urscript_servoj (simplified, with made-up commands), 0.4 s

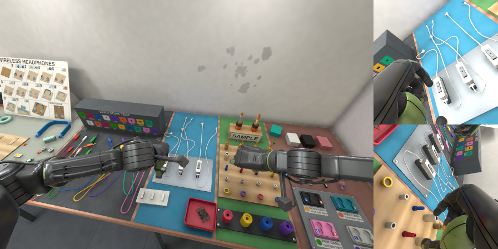R joints 104 67 -129 128 -142 28 -170, 449 -208 89, 48 -16 -87, 33 94 1, 26, tips 15 19 125, 15 75 125, 6 43 74, -10 40 66, -22 39 60. L joints 64 37 -78 124 34 -87 73, 447 78 92, 1 0 -100, -99 15 -1, 34, tips 15 -13 110, 15 -81 111, 6 -44 74, -10 -40 66, -22 -39 59. Torso joints 430. Base. Camera 118 -1 585, 74 -1 -67, -1 -100 0
right: servoj([1.8204, 1.1667, -2.2510, 2.2285, -2.4868, 0.4840, -2.9600])
right: rq_move(187)
right: set_thumb([0.015, 0.019, 0.125])
right: set_index([0.015, 0.075, 0.125])
right: set_middle([0.006, 0.043, 0.074])
right: set_ring([-0.010, 0.040, 0.066])
right: set_little([-0.022, 0.039, 0.060])
left: servoj([1.1128, 0.6515, -1.3535, 2.1644, 0.5909, -1.5120, 1.2674])
left: rq_move(165)
left: set_thumb([0.015, -0.013, 0.110])
left: set_index([0.015, -0.081, 0.111])
left: set_middle([0.006, -0.044, 0.074])
left: set_ring([-0.010, -0.040, 0.066])
left: set_little([-0.022, -0.039, 0.059])
set_torso([0.430])
set_base([0.000, 0.000, 0.0000])

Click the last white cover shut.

right: servoj([1.8187, 1.1657, -2.2500, 2.2280, -2.4883, 0.4847, -2.9586])
right: set_thumb([0.015, 0.018, 0.125])
right: set_middle([0.006, 0.044, 0.073])
right: set_little([-0.021, 0.039, 0.060])
left: servoj([1.1117, 0.6746, -1.3466, 2.1781, 0.6022, -1.5089, 1.2581])
left: set_ring([-0.010, -0.040, 0.065])
left: set_little([-0.021, -0.039, 0.059])
set_base([0.000, 0.000, 0.0001])
